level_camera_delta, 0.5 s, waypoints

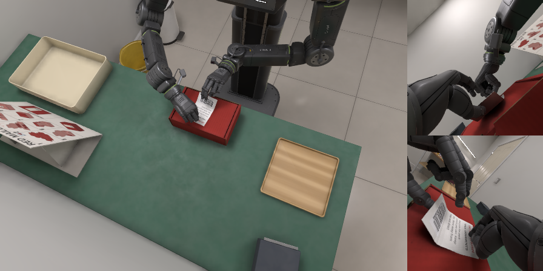R -101 787 364, 27 91 -31, 60 -41 -68, 0, tips 17 37 68, 15 39 104, 5 37 62, -9 34 56, -19 33 50. L -60 756 436, -41 53 -74, 31 85 44, 26, tips 12 -18 105, 20 -56 106, 6 -57 105, -9 -34 55, -18 -33 50. Base. Camera 869, -9 93 35, 100 9 0

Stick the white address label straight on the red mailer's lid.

R500502499500500500500t500500501i499501500m500500500r500500500l500500500 L505495522509483501498t501497500i500500500m500500500r500500501l500500500 B500500500
